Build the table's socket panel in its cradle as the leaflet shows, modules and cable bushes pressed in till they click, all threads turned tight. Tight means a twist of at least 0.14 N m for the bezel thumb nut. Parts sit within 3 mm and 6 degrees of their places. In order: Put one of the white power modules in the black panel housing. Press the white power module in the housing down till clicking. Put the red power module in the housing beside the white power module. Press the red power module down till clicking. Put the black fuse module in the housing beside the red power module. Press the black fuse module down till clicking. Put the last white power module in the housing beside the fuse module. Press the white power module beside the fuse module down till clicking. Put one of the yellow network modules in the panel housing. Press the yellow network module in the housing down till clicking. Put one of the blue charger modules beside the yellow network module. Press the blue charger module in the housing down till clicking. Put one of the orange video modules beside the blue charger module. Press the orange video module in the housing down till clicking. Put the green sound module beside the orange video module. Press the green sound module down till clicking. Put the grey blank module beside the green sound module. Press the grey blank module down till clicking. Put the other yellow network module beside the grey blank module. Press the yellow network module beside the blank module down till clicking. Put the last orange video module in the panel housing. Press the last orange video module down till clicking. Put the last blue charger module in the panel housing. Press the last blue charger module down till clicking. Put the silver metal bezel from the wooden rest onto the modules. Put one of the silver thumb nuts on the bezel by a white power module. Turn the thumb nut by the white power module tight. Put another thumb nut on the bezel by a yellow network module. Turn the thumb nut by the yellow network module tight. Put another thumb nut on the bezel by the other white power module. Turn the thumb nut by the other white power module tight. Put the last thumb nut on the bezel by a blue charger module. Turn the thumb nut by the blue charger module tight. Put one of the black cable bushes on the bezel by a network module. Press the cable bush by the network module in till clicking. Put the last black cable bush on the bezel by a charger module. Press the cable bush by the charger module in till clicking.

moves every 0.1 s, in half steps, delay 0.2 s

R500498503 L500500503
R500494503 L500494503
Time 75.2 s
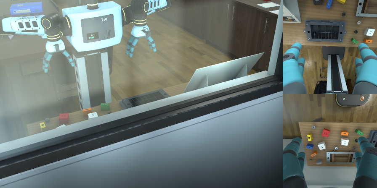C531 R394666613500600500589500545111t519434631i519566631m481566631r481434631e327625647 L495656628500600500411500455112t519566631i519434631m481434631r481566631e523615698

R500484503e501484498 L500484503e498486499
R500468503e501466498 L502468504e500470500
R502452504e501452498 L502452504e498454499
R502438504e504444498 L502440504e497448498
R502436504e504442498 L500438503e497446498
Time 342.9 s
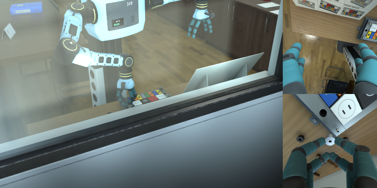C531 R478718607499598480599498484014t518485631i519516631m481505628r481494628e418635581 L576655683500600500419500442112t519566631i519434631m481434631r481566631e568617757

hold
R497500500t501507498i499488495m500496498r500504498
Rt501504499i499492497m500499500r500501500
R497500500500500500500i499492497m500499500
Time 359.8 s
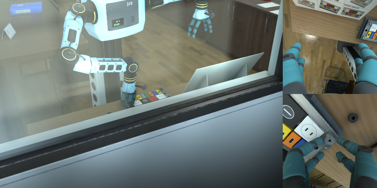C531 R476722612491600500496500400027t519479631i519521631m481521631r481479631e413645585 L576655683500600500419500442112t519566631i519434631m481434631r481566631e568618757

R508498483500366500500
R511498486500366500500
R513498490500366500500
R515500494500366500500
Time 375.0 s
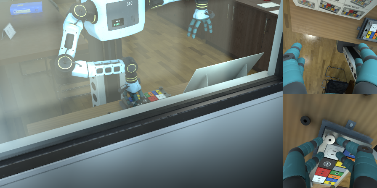C531 R483722616504600507415500553026t518479631i519521631m481521631r481479631e407657594 L576655683500600500419500442112t519566631i519434631m481434631r481566631e568617757

R477498500500364500500
R478500496502364501500
R480500493502366501500
R483498487502366501500
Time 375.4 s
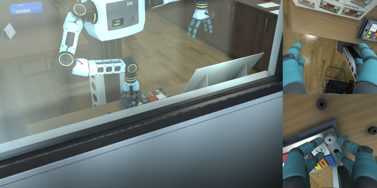C531 R480722616498600508404500473026t518479631i519521631m481521631r481479631e409652590 L576655683500600500419500442112t519566631i519434631m481434631r481566631e568617757

R485498486501364498500
R488498483501364498500
R492500481500364500500
R496500479500366500500
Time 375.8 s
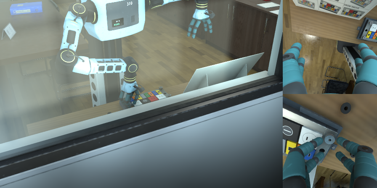C531 R477722614493600504455500410026t518479631i519521631m481521631r481479631e411648587 L576655683500600500419500442112t519566631i519434631m481434631r481566631e568617757

R503502480500366500500e521468483
R505502481500372500500
R504502488500410500500
hold
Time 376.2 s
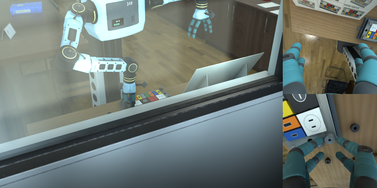C531 R477723610492600497536500407026t518479631i519521631m481521631r481479631e414642584 L576655683500600500419500442112t519566631i519434631m481434631r481566631e568617757

hold
R497498500500498500500
hold
hold
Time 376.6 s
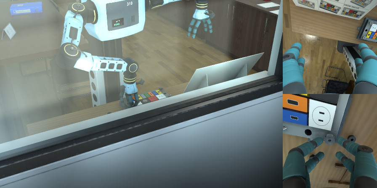C531 R477723609493600495562500421026t518479631i519521631m481521631r481479631e415641584 L576655683500600500419500442112t519566631i519434631m481434631r481566631e568617757

R499502502t500506500i500495500m500495500r500504500
hold
R497502500500504500500t500506500r500504500
R497500500500510500500t500501499i500495500m500495500r500504500
R496500502500518500500i500501500r500504500
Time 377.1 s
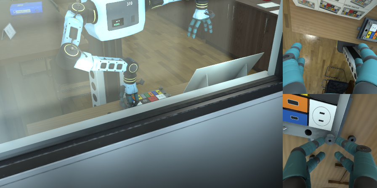C531 R477723609493600495561500421018t518483632i519518631m481517631r481482631e415641584 L576655683500600500419500442112t519566631i519434631m481434631r481566631e568617757

R495500504500530500500t500503499i500499500m500499500r500501500
R493500510500562500500t500509498i500491497m500493497r500507497
R493500515500592500500t500514495i500481492m500485493r500515493
R497500518500612500500t500517493i500477489m500480490r500520490
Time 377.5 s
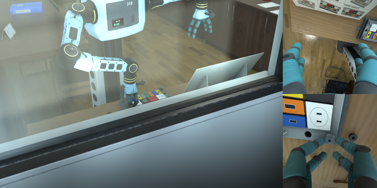C531 R477723610492600496545500411017t518484631i519517631m481513631r481486630e414643584 L576655683500600500419500442112t519566631i519434631m481434631r481566631e568617757

R498500519500618500500m500485492r500515493
R501498518500620500500i500477490m500488494
R502498517500620500500
R506498515500622500500
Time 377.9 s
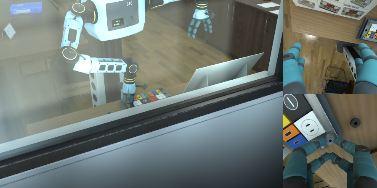C531 R477723613492600503467500405014t518486631i519516631m481505627r481494627e412647587 L576655683500600500419500442112t519566631i519434631m481434631r481566631e568617757

R509500514498622499500
R511500511497622500500
R513498510500620500500
R514498505500620500500
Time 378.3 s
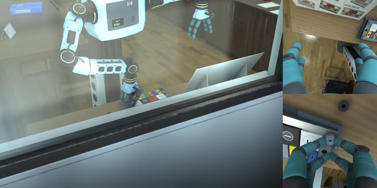C531 R479723616496600507412500453014t518485631i519516631m481505627r481494627e410651589 L576655683500600500419500442112t519566631i519434631m481434631r481566631e568617757

R513498503500614500500
R509498502498580499500
R502498501498540499500
hold
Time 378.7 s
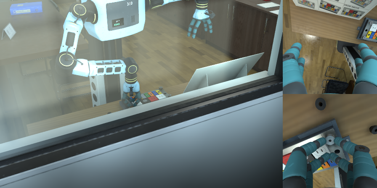C531 R482723616500600509400500509014t518486631i519516631m481505627r481494627e408655592 L576655683500600500419500442112t519566631i519434631m481434631r481566631e568617757

R497498500500502500500t501514494i500480491m500491495r500509495
Rt501516493i500478489m500489494r500511494
hold
Rt500512496i500483493m500491496r500509496
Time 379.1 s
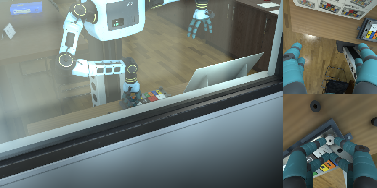C531 R482723616501600509401500514014t518486631i519516631m481505627r481494627e408655592 L576655683500600500419500442112t519566631i519434631m481434631r481566631e568617757

Rt500504499i500494498m500497499r500503499
Rt500499500i500501500m500501500r500499500
Rt500497500i500503500m500503500r500497500
Rt500495500i500505500m500505500r500495500
Rt500494500i500506500m500510502r500491502
Rt500496500i500503500m500511503r500490503
Rt500499500m500510503r500491503
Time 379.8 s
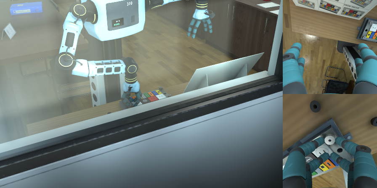C531 R481723616501600509401500514026t518479631i519521631m481513629r481487629e408655592 L576655683500600500419500442112t519566631i519434631m481434631r481566631e568617757

R497500500501500498500r500494502
R497498500510500497500m500504501r500496501
R498496499517500498500
R497500498516500499500
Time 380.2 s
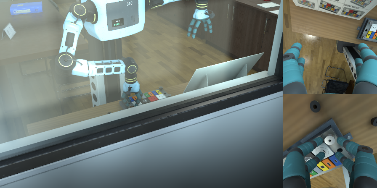C531 R482723616502599510401500514027t518479631i519522631m481520631r481480631e407655592 L576655683500600500419500442112t519566631i519434631m481434631r481566631e568617757

R497506498508500499500
hold
R497504500
hold
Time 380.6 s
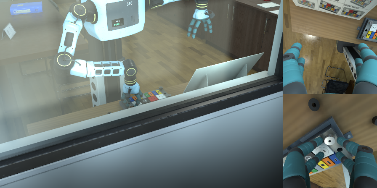C531 R481724616502598517401500514027t518479631i519522631m481521631r481479631e406655592 L576655683500600500419500442112t519566631i519434631m481434631r481566631e568617757

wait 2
Rt500505500i500495500m500495500r500505500
hold
Rt500505500i500495500m500495500
Rt500505500i500495500m500495500r500505500
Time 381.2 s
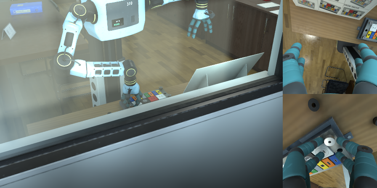C531 R481724616502599517401500514020t518482631i519519631m481518631r481482631e406655592 L576655683500600500419500442112t519566631i519434631m481434631r481566631e568617757

Rt501500500i500495500m500495500r500505500
Ri500499500m500495500r500505500
Rm500495500r500505500
Rm500495500r500505500
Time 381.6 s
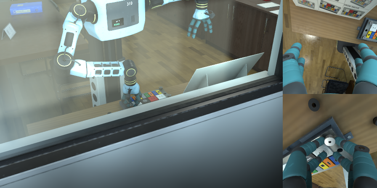C531 R481724616502599517401500514017t519483632i519516632m481513631r481487631e406655592 L576655683500600500419500442112t519566631i519434631m481434631r481566631e568617757

Rm500495500r500505500
Rm500495500r500505500
Rt499502499i500497499m500499499r500501499
Rt499512495i500481492m500485492r500515492
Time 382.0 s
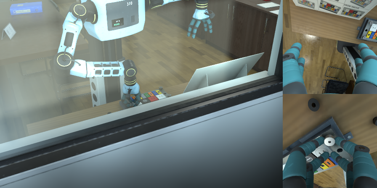C531 R481724616502599517401500514015t518484631i519515631m481506630r481494630e406655592 L576655683500600500419500442112t519566631i519434631m481434631r481566631e568617757

Rt500522490i500467482m500471480r500529481
Rt500528484i500459472m500463470r500536471
R500498500500518500500
R506498499500546500500t500527485m500465471
R508498496500572500500t500526486
R509498494500586500500
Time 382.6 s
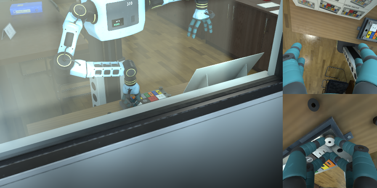C531 R482724616503599517402500520012t519485630i519514631m481505630r481495630e406655593 L576655683500600500419500442112t519566631i519434631m481434631r481566631e568617757

R506498495498574499500
R502498497498544499500
hold
hold
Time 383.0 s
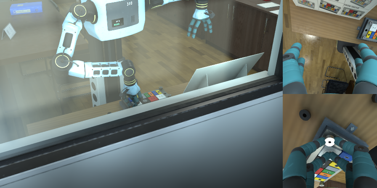C531 R483724615510599514421500561012t518485630i519514631m481505630r481495629e403657595 L576655683500600500419500442112t519566631i519434631m481434631r481566631e568617757

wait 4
R497498500500502500500
hold
hold
R500498497500526500500
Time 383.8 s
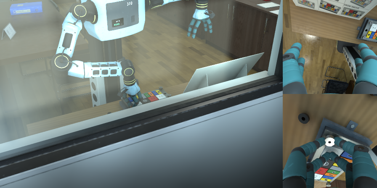C531 R484724615511599513423500564012t518485630i519514631m481505630r481495629e403657595 L576655683500600500419500442112t519566631i519434631m481434631r481566631e568617757

R502498494500550500500i499460471
R503498492498568499500
R503498492498568499500
R501498496498548499500i499460471
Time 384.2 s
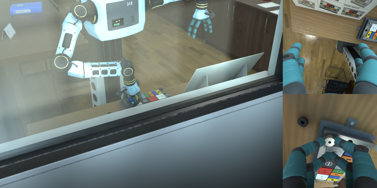C531 R484724614513599511441499580012t518485630i519514631m481505630r481495629e402659597 L576655683500600500419500442112t519566631i519434631m481434631r481566631e568617757

Ri499460471
R498498499500508500500i499460471
Ri498460471
Ri498460471
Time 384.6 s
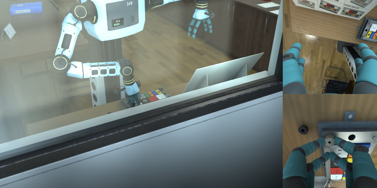C531 R485724613516598507458500591012t518485630i519514631m481505630r481495629e401660598 L576655683500600500419500442112t519566631i519434631m481434631r481566631e568617757

R498498499498506499500i498460471
R498498496498536499500i498460471e498502503
R500498493500566500500i498460471
R500498493500560500500i498460471
